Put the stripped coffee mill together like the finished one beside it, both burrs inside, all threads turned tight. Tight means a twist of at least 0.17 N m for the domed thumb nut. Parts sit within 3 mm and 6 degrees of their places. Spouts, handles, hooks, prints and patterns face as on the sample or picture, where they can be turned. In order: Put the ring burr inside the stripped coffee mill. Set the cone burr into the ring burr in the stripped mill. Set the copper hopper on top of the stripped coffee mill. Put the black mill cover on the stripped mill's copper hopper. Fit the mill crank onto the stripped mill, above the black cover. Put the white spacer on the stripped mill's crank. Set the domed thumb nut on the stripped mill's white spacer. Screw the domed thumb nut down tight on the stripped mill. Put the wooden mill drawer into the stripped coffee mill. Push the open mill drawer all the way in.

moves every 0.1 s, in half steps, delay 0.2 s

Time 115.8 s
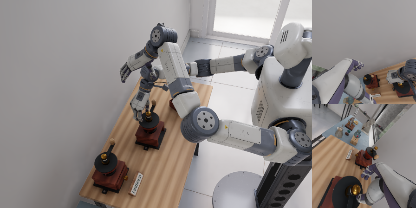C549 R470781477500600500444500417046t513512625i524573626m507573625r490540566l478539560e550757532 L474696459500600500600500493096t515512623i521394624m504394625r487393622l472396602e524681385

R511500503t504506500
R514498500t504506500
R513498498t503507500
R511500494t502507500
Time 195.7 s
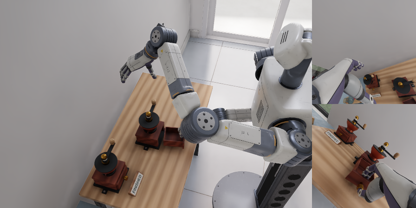C549 R523817467475597504404474513027t515525624i523567625m506568625r490542556l478542551e636794489 L474696459500600500600500493096t515512623i521394624m504394625r487393622l472396602e524681385

R500500500
hold
R496500501500502500500e492502509
R492500503500502497500e482504516
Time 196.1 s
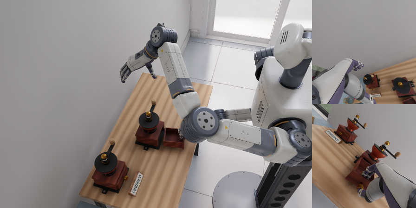C549 R523818467475597504404474513027t515525624i523567625m506568625r490542556l478542551e636795489 L474696459500600500600500493096t515512623i521394624m504394625r487393622l472396602e524681385

R489500503e476506519
R489502503500500497500e476508519
R489504503500500494500e475508520
R490504504500502494500e473506519
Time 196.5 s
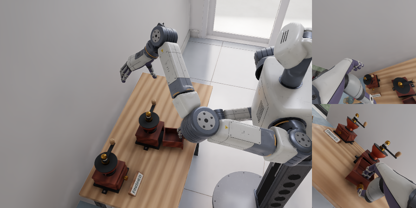C549 R522818467476597504404476514027t515525624i523567625m506568625r490542556l478542551e633795492 L474696459500600500600500493096t515512623i521394624m504394625r487393622l472396602e524681385

R490504504e476504522
R490504504500500497500e479504521
R493502504499502499500e482502516
R494500506500508500500e486502511
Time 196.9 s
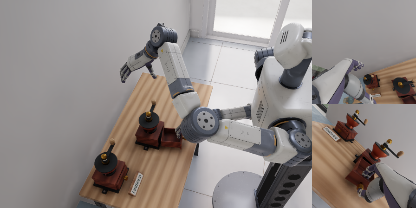C549 R520819468479598504403479515027t515525624i523567625m506568625r490542556l478542551e627797496 L474696459500600500600500493096t515512623i521394624m504394625r487393622l472396602e524681385

R494500506500512500500e487502504
R493500504500512500500e486502500
R492498503500510500500e484502502
R492500503500508500500e482502504
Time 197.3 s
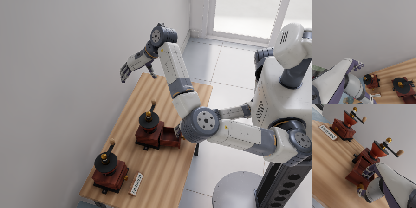C549 R518819469480598505404479521027t515525624i523567625m506568625r490542556l478542551e623797499 L474696459500600500600500493096t515512623i521394624m504394625r487393622l472396602e524681385

R492500503500506500500e482500510
R490500502500504500500e479500513
R489500500500504500500e478500514
R489500500e478502512
